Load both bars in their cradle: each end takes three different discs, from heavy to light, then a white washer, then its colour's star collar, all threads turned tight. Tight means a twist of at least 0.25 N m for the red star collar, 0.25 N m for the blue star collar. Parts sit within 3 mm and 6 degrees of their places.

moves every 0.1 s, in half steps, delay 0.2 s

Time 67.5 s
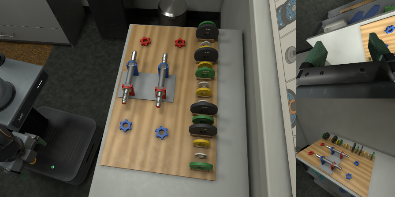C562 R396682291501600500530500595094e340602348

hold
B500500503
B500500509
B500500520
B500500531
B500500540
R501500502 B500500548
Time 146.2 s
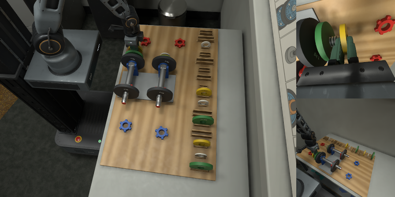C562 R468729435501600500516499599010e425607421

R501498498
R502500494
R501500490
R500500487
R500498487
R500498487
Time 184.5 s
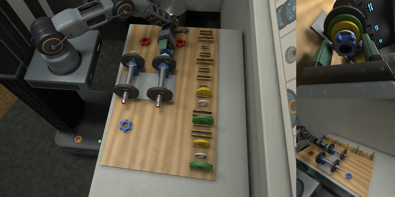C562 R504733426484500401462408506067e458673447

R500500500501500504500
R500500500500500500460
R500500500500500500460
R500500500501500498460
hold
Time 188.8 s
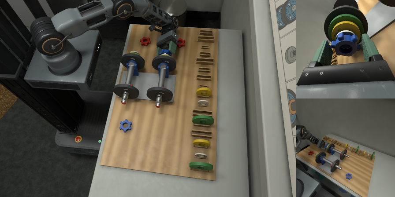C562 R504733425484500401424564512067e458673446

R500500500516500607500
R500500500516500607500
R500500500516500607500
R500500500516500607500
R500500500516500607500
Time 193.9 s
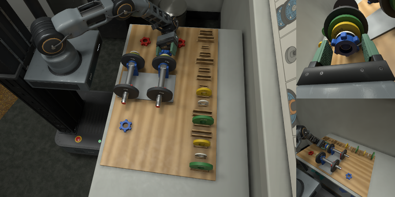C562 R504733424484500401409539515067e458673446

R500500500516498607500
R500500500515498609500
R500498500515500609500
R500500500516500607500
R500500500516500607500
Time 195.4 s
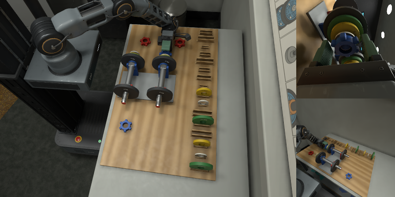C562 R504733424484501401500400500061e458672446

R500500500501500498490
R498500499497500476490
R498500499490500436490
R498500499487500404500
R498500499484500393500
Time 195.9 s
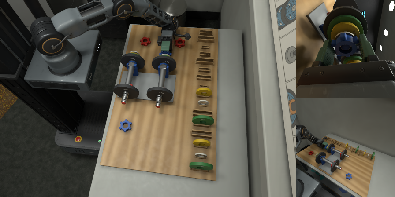C562 R504733424484500401487401502057e458672446

R498500499485500391500
R498500499484500393500
R500500500485500391500
R500500500485500391500
R500500500484500393500
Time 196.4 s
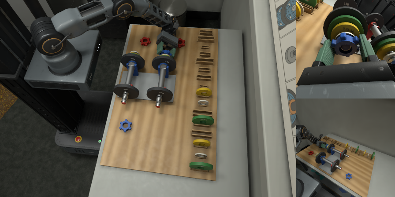C562 R504733424484500401412454514057e458672446

R500500500485500391500
R500500500484500393500
R500500500484500393500
R501500498485500391500
R501500498484500393500
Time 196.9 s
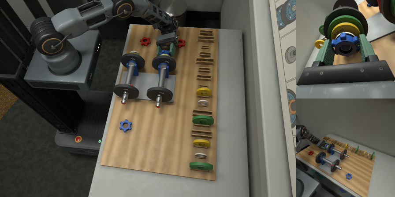C562 R503733424484500401414548514057e458672446

R501500498484500393500
R501500498484500393500
R502500501488500417500
R502500501494500457500
R502500501498498487500
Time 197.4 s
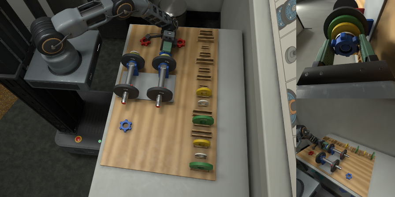C562 R503733424484501401490599502057e458672446

hold
hold
hold
R502500501499500502510
hold
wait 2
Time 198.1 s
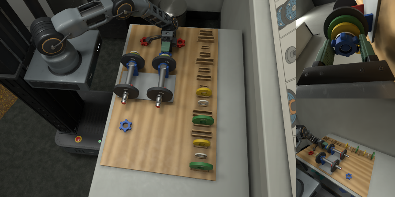C562 R503733424484501401501600500057e458672446

hold
hold
R500500500504500522500
R500500500510500564500
R500498500515500596500
R500498500516500607500
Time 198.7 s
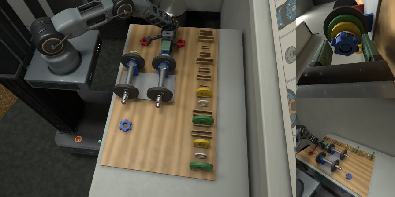C562 R504733424484500401496600501067e459672446

R500500500516500607500
R500500500516500607500
R501500498516500607500
R499500498516500607500
R498500499516500607500
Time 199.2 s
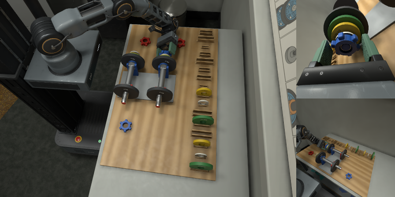C562 R504733424484500401424564513067e458672446

R500500500516500607500
R500500500516500607500
R500500500517500610500
R500500500516500607500
R500500500516500607500
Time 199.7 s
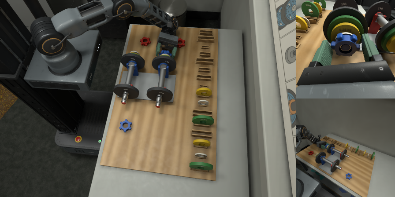C562 R504733424484500401409462515067e459672446

R500500500516500607500
R500500500517500610500
R500500500512500583500
R500500500506500542500
hold
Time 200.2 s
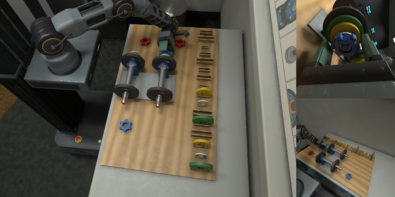C562 R504733424484501401481402503067e458672446

hold
R500500500500500500460
R500500500500500500460
R500500500500500500460
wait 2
R500498500500500500460
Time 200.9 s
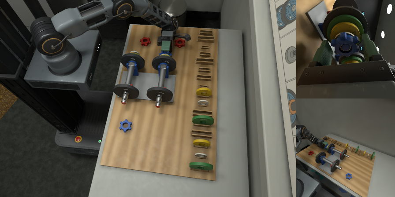C562 R504733424484500401499400500066e459672446

R500500500500500500490
R500500500500500500490
R500500500497500476490
R501500498491500434500
R501500498487500404500
R501500498484500393500
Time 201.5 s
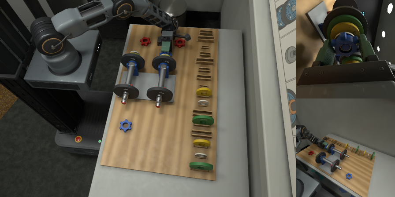C562 R504733424484501401493400501057e459672446

R501500498484500393500
R501500498484500393500
R501500498484500393500
R501498498484500393500
R501498498484500393500
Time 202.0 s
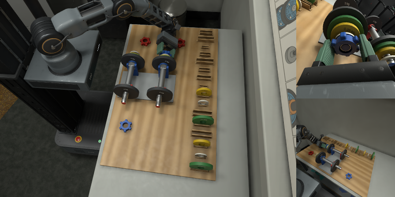C562 R504733423484501401417446513057e459672446

R501498498485500391500
R501498498485500391500
R501498498485500391500
R501498498482500392500
R501500498484500393500
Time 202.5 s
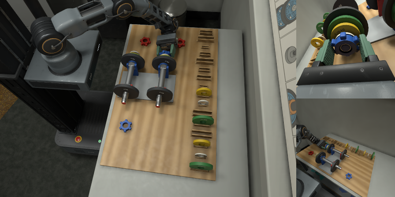C562 R504733423484501401409539515057e459672446

R501500498484500393500
R501500498484500393500
R501500498488500415510
R500500500492500456500
hold
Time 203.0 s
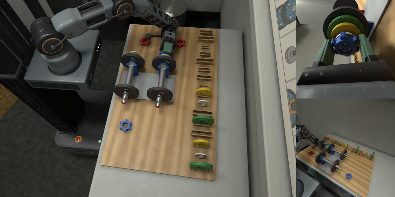C562 R503733423484501401481598504057e459672446

R500500500500500500500
hold
hold
R500500500503500524500
R500500500510500564500
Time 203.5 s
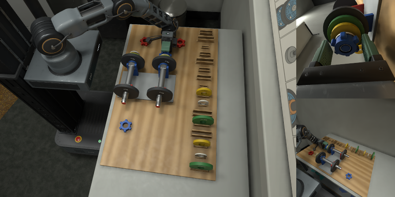C562 R504733423484501401501600500067e459672446

R500500500515500594500
R498498499516500607500
R500500500515500609500
R500500500516500607500
R501500498516500607500
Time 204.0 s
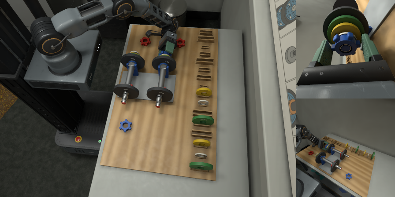C562 R503733423484501401445583510067e459671446

R501498498516500607500
R500500500516500607500
R500500500516500607500
R500500500515498609500
R500500500516498607500
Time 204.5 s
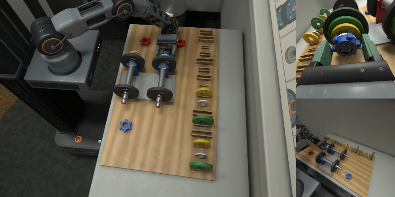C562 R504733423484501401401501516067e459672445

R500500500516500607500
R500500500516500607500
R500500500516500607500
R500500500515500609500
R500500500512500585500
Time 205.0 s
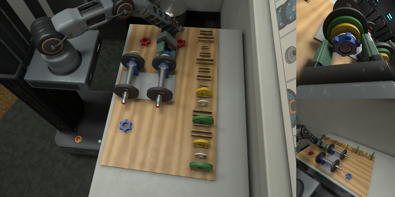C562 R504733423485500401444417508067e459672446

R500500500506500543500
R500500500503500511500
hold
R500500500501500498460
R500500500500500500460
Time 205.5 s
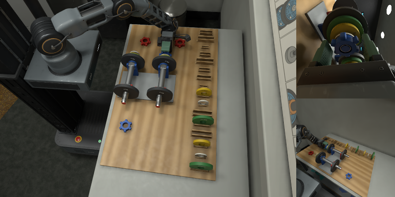C562 R504733423485501401499400499067e459672446

R500500500500500500460
hold
R500498500500500500460
R500500500500500500490
R498500499497500476490
R499500498491500434490
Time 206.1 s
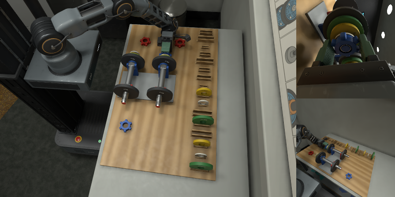C562 R504733423485501401499400499057e459671446

R499500498485500404500
R499500498484500395500
R499500498484500393500
R499500498484500393500
R499500498484500393500
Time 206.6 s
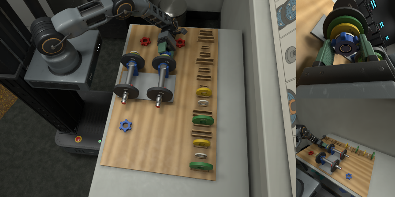C562 R504733423485500401444418508057e459671446

R499500498485500391500
R501500498486500393500
R501500498485500391500
R501500498485500391500
R501500498484500393500
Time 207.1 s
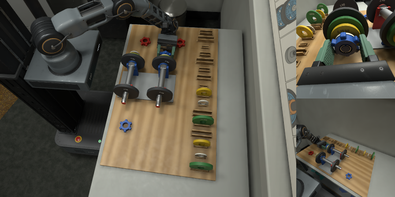C562 R503733423484500401401501516057e459672445

R501500498484500393500
R501500498485500391500
R501500498484498393500
R501500498484498393500
R501500498488498415500
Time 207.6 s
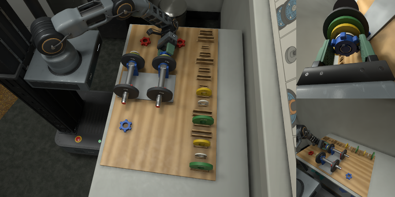C562 R503733422484500401446584509057e459672445

R501500498494500457500
hold
hold
R501500498500500500510
hold
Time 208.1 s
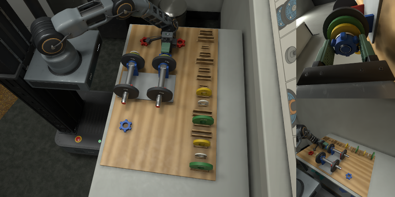C562 R503733422484501401501600500057e459671445

hold
hold
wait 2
R499498502502500507500
R499500502508500544500
R500500500512500583500
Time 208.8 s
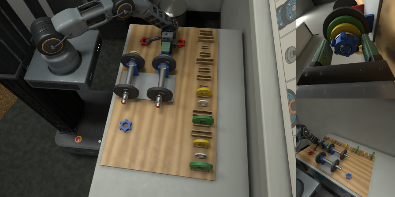C562 R503733422484500401501600500067e459671445

R500500500515500603500
R500500500516500607500
R500500500515498609500
R500500500515498609500
R500500500516500607500
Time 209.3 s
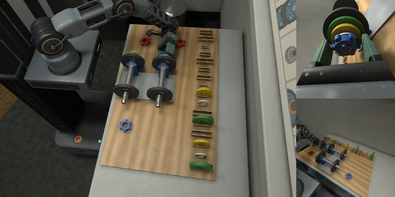C562 R503733422484501401438578511067e459671445

R500500500516500607500
R501500498516500607500
R500500500515500609500
R500500500516500607500
R500500500516500607500
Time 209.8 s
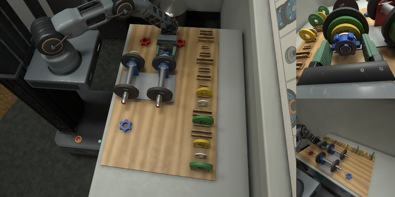C562 R503733422485501401402490515067e459671445

R500498500516500607500
R500500500516500607500
R500500500516500607500
R500500500514500600500
R500500500509500566500
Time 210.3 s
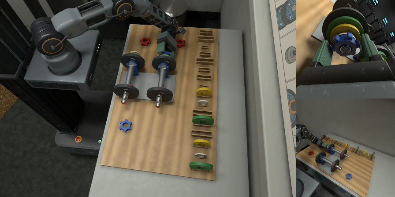C562 R503733422484501401453412507067e459671445

R500500500505500526500
hold
R501500498501500498460
R500500500501500498460
R500500500500500500460
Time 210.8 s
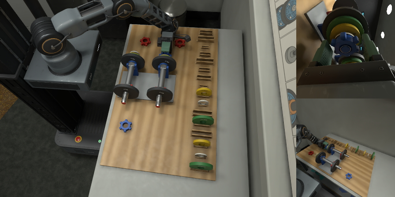C562 R503733422484501401500400499067e459671445

hold
R500500500500500500460
R500500500500500500490
R500500500498500493490
R501500498492500456490
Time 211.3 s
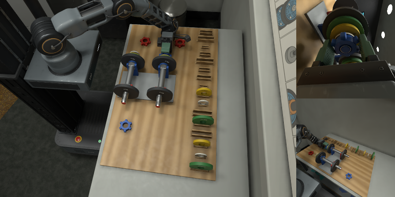C562 R503733422484501401499400499057e459671445

R499500498488500417500
R499500498485500397500
R499500498484500393500
R499500498484500393500
R499500498484500393500
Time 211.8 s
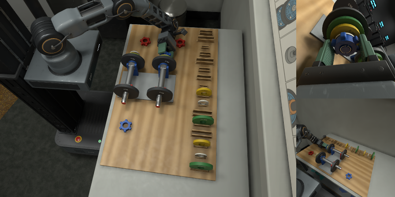C562 R503733422484501401444417508057e459671445

R501500498485500391500
R501500498485500391500
R501500498485500391500
R501500498484500393500
R501500498485500391500
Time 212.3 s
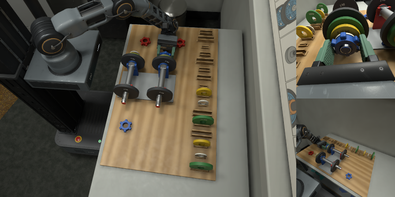C562 R503733422484501401401501516057e459671445

R501500498484500393500
R501500498484500393500
R501500498484500393500
R501500498484500393500
R501500498484500399500
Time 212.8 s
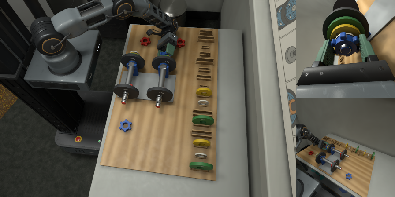C562 R503733422484500401438578510057e459671445

R501500498491500434500
hold
R500500500499500496500
hold
hold
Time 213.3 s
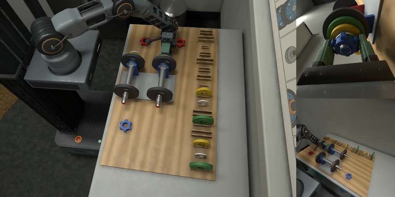C562 R503733422484500401501600500057e459671445

R501500498500500500510
hold
hold
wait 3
R499500502502500507500
R500500500508500544500
